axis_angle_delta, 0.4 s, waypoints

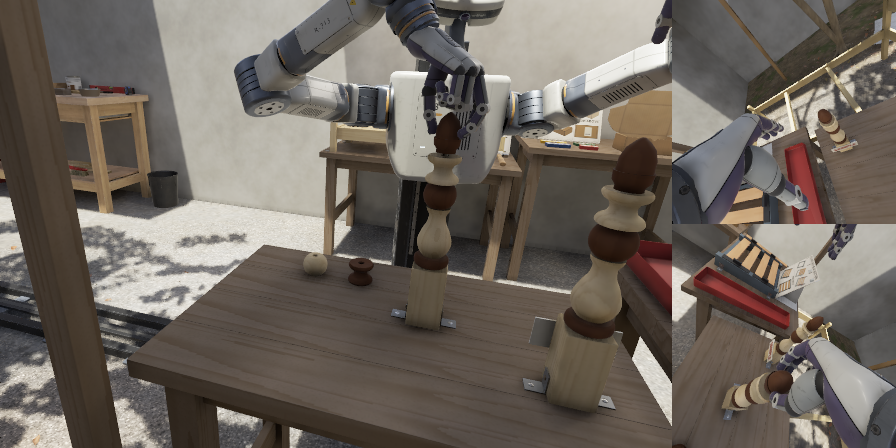R 544 -78 1059, -1 1 -100, 48 88 0, 32, tips 15 23 125, 23 69 126, 6 70 126, -10 40 66, -21 39 59. L 588 195 1196, 0 0 -100, -100 0 0, 96, tips 15 12 123, 21 -106 124, 4 -106 125, -13 -107 122, -28 -104 102. Base. Camera 1185 -204 1131, -93 -6 -35, -8 100 4

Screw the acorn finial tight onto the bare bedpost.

right position: -0.1 0.0 -0.1; rotation: 0.00 0.00 -1.00 36.5; gripper: 1.4; thumb: 0.2 2.3 -0.6; index: -0.1 -1.0 -0.3; middle: -0.1 -1.1 -0.4; ring: 0.0 0.0 -0.3; little: 0.1 0.0 -0.3
left position: 0.0 0.0 0.0
base: 0.0 0.0 0.0
